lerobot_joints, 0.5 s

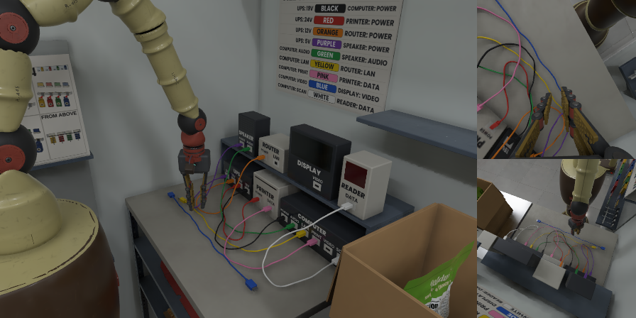R joints -15 15 39 101 7 22 -49, 502 137 89, 4 6 -100, -84 55 0, 21. Torso joints 392. Base. Camera 85 -756 660, 50 77 -40, 84 -54 0
{"j1.pos": -14.6, "j2.pos": 14.7, "j3.pos": 39.4, "j4.pos": 101.3, "j5.pos": 7.0, "j6.pos": 21.7, "j7.pos": -48.6, "grip.pos": 16, "t1.pos": 391.6, "forward.pos": 0.0, "left.pos": 0.0, "turn_left.pos": 0.0}

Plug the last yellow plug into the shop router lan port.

{"j1.pos": -26.0, "j2.pos": 19.6, "j3.pos": 37.7, "j4.pos": 93.4, "j5.pos": 7.7, "j6.pos": 27.3, "j7.pos": -69.5, "grip.pos": 16, "t1.pos": 391.6, "forward.pos": 0.2, "left.pos": 0.0, "turn_left.pos": 0.0}
